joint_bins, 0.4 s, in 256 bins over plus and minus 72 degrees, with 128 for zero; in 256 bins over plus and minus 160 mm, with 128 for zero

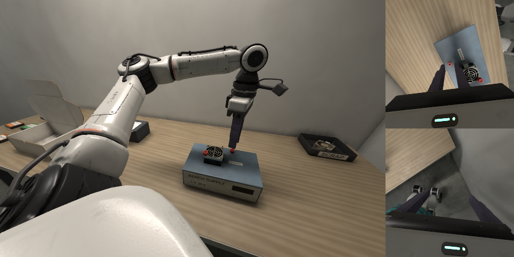R joints -15 142 39 82 -41 106 -155, 397 -314 306, 0 0 -100, 0 -100 0, 128. L joints 125 51 -109 95 112 -97 -26, 456 289 131, -1 0 -100, -92 -39 1, 30. Torso joints 206. Base. Head 54 30. Camera 123 74 399, 50 70 -50, 81 -58 0

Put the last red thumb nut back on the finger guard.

128 128 128 128 128 128 128 255 124 130 127 131 125 132 129 60 128 128 128 128 128 128
